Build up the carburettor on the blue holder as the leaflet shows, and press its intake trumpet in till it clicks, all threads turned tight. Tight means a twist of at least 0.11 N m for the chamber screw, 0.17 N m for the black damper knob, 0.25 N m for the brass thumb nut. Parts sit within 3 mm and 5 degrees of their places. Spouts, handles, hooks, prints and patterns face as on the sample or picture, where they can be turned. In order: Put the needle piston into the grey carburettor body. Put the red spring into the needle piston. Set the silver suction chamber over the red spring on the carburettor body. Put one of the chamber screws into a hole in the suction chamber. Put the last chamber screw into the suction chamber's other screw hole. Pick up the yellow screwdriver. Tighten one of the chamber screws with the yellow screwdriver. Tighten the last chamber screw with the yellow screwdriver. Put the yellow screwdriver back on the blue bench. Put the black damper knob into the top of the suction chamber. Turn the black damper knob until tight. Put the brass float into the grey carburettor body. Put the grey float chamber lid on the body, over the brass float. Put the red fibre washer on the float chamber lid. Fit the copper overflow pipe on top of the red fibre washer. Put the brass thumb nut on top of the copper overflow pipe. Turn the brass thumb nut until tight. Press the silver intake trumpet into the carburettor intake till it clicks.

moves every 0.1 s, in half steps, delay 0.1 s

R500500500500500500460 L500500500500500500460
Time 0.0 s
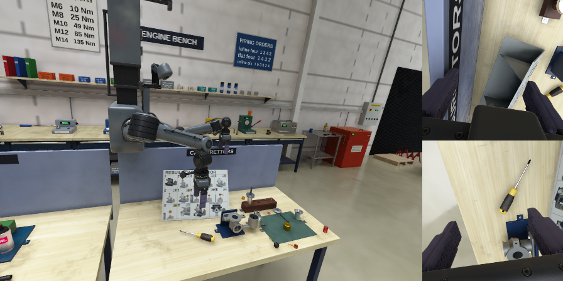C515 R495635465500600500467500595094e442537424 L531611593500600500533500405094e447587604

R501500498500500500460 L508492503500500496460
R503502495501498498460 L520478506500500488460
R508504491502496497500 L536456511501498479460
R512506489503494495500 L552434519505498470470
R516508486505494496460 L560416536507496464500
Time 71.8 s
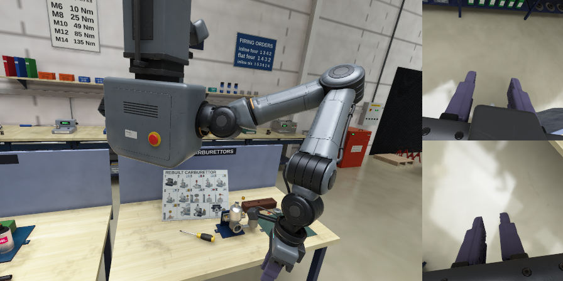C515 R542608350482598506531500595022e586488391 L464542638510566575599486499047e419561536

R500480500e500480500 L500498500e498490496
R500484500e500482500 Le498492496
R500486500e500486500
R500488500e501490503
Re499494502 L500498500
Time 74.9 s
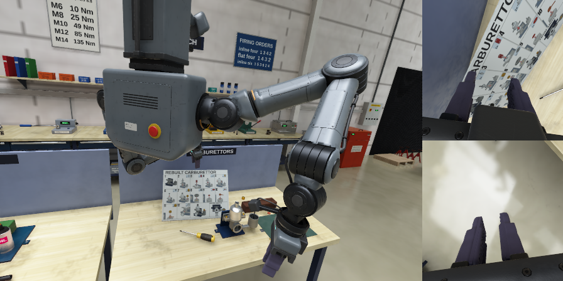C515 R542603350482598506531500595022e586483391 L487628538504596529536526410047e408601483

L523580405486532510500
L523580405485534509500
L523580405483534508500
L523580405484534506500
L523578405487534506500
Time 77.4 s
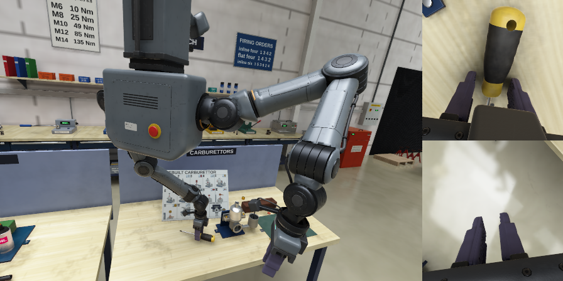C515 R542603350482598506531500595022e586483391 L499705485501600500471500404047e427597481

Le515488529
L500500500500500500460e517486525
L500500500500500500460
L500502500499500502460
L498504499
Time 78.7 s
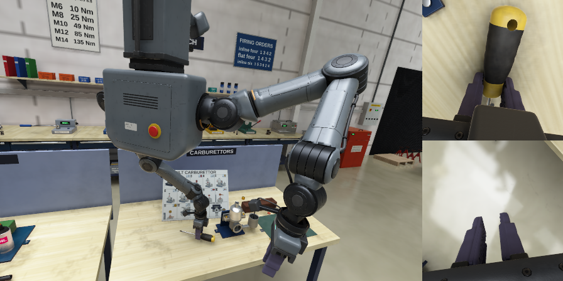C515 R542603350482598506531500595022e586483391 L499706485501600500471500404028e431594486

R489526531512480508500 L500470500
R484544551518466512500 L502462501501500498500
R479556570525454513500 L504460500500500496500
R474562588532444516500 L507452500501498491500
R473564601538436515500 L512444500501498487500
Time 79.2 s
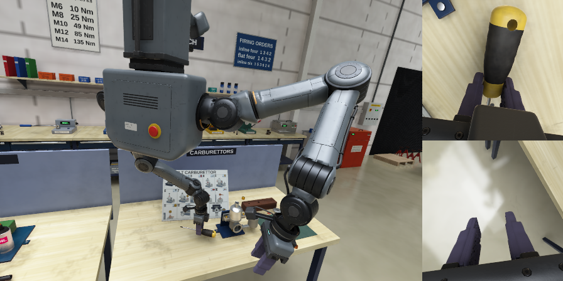C515 R537616366467593516496481598051e589490390 L500695485505600500472502404028e422597488

R474558607542432513500 L516438501501498484500
R475548610544432509500 L518432502502498482500
R478538612546434506500 L521432501502498478500
R481530611546434503500 L520432499502498478500
R485520612547434501500 L522430500502498478500
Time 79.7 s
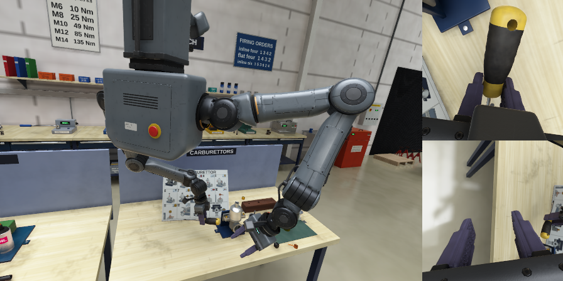C515 R531628397446581525444444561052e591499389 L505677485523597503475509404028e409598492

R487512613548434500500 L523430501502498478500
R490504612550436496500 L521430501501496477500
R492498612552438493500 L521430501501496477500
R496490609553438491500 L521430501502498478500
R500482607553438491500 L521430501502498478500
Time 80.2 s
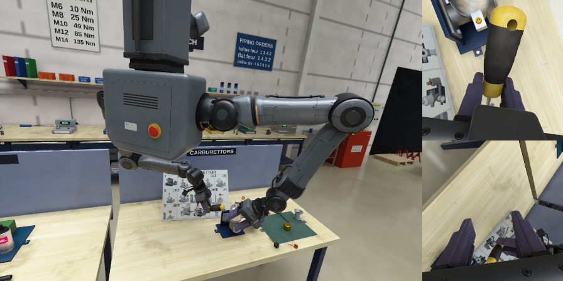C515 R529629428434571524425435487052e592508388 L511657485543590505480515403028e400598495

R503472606553438489500 L521430501501498477500
R507466604554440487500 L522430500501498477500
R510458602555442485500 L522430500502498478500
R515450598556442484500 L519430500502498478500
R519442593555444481500 L516436501501498479500
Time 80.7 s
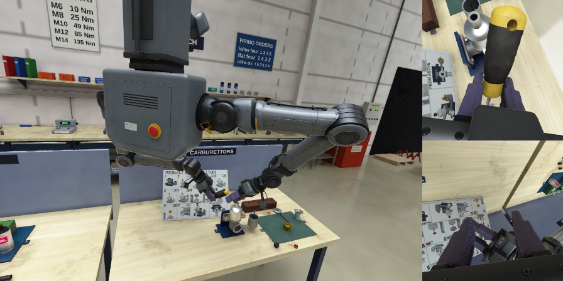C515 R532618456431569521446470421052e593516389 L516638486561579507486520403028e395596499

R521436590555446478500 L516444501500498481500e490490520
R522434581553448477500 L514454500501498484500
R520440572549454479500 L509462501500498488500
R507466552533466486500 L506474499501500491500
R493490533520480491500 L504482500502500494500
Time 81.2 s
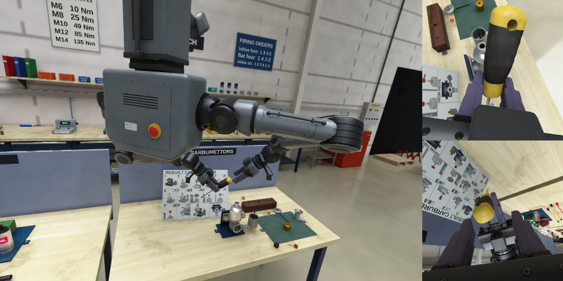C515 R537603477435573522486518403052e594525392 L519626485571570509490522403028e393594502

R489500517509492497500 L502490501
R497502505
hold
R500500500500500500500
R498502499
R492510502
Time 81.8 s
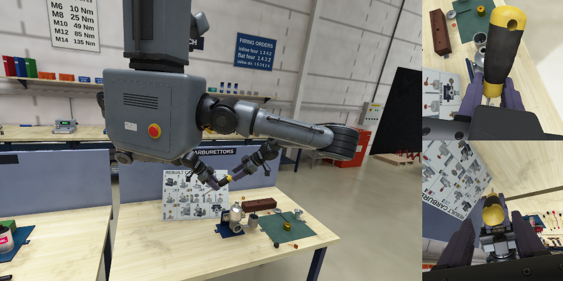C515 R536603479436573523491522403052e594529393 L520624486572569509490523403028e393594502

R482518505502500501500
R473528509
R469536511502500501500
R466538512
R467536510
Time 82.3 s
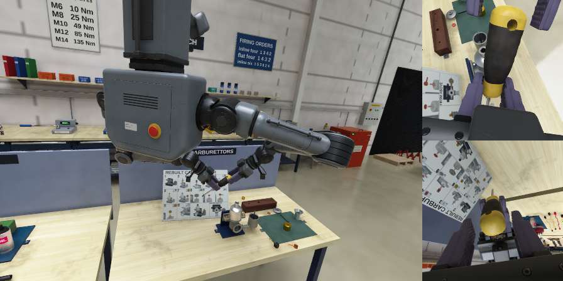C515 R529610481435572524491524403052e593540396 L520624486572569509490523403028e393594502

R472532510
R477526509500500500460
R487516506500500500460
R494506501500500500460
R500502500500500500460
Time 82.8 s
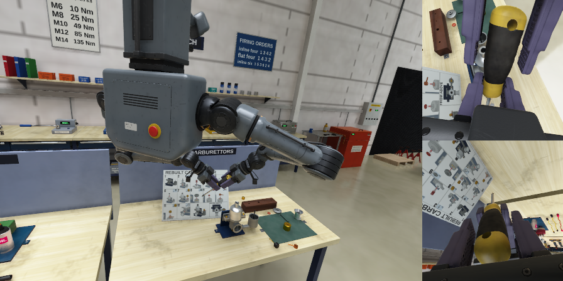C515 R523617484435572524491523403038e591548399 L520624486572569509490523403028e393594502

R500500500500500500465
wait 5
L500500500500500500522
hold
hold
hold
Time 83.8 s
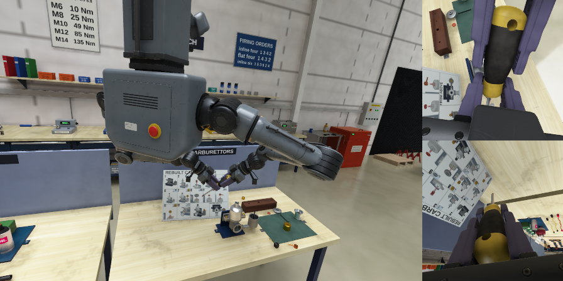C515 R523617483435572524491523403035e591548399 L520624486572569509490523403041e393594502

hold
hold
L491492499
L478478498
L467468496
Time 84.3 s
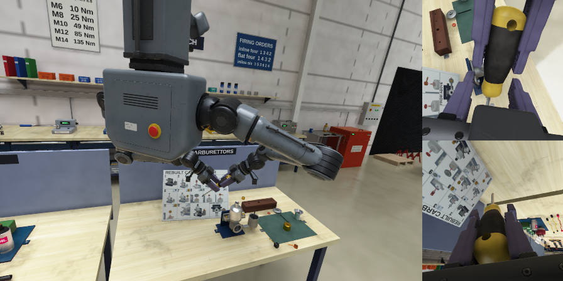C515 R523617484435572524491523403035e591548399 L517622485572569509490523403050e391594502

L463466495
L472474496
L488488497
hold
hold
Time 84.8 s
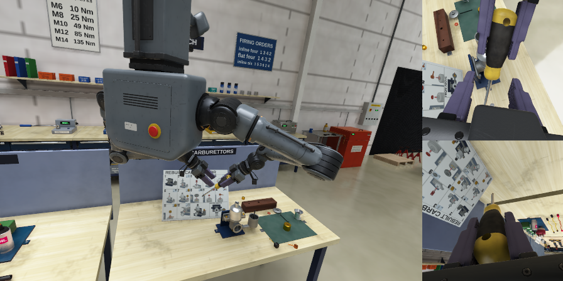C515 R523617483435572524491523403035e591548399 L511617485572569509490523403050e386593502

hold
R516496508498500492500
R535492516494498480500
R560488529489496465500
R579484536488496456500
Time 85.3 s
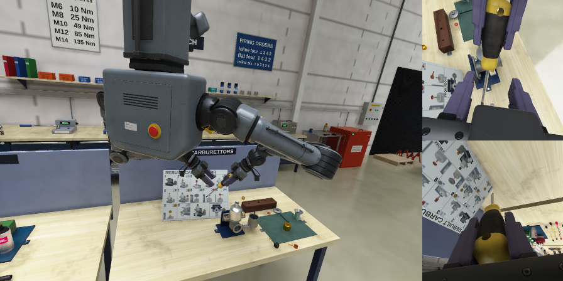C515 R531616487446582519495520402035e591549404 L512617484572569509490523403050e387593502

R574482536488496459500
R559486526488496466500e502502568
R550490523490498472500e509476560
R550488523491498473500e517442559
R555494526491496470500e517428563
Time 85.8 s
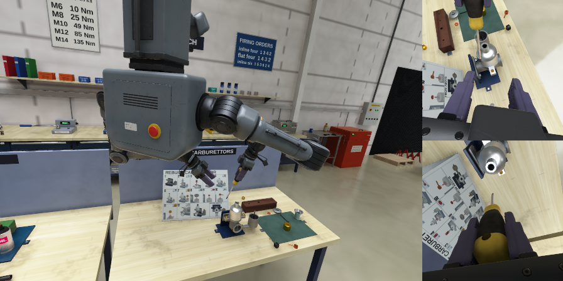C515 R547612494474596509503510401035e594545422 L512617485572569509490523403050e387593502

R563510528488496466500e507436571
R564526530489496465500e498446573
R548552521493498474500e494464558
R527572510495500485500e492482542 L500500500
R511568502e494494525
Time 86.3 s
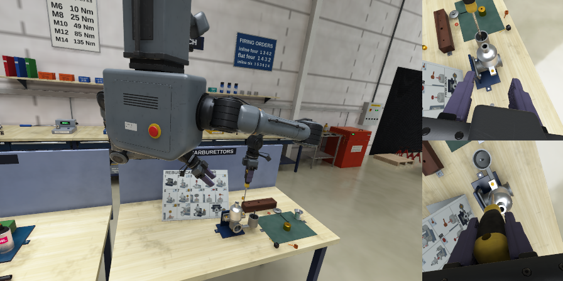C515 R561623500499600500507500400035e594533439 L512617485572569509490523403050e387593502

R503546499e496498514
R501522498
hold
R498500499
hold
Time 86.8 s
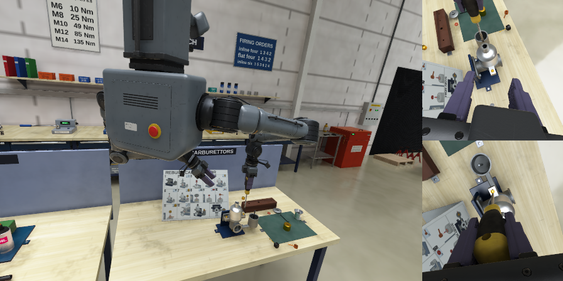C515 R562629500500600500507500400035e593532440 L512617485572569509490523403050e387593502

hold
hold
hold
R501498503
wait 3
R501508498
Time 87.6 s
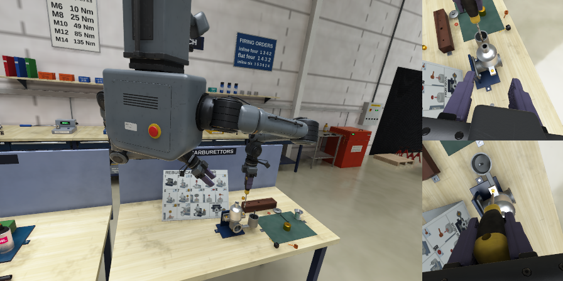C515 R562629501500600500507500400035e593532441 L512617485572569509490523403050e387593502

R501518498
R498522499
R500522500
R500518500
R500510500
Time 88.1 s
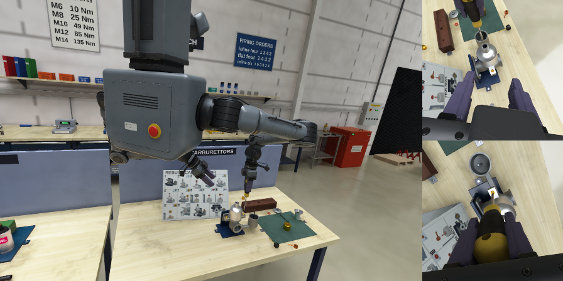C515 R562634500500600500507500400035e593535441 L512617485572569509490523403050e387593502

R499506502501500498500
R500508500501506498500
R500506500500540500500
R502504501500578500500
R502504501501596498500e498508499
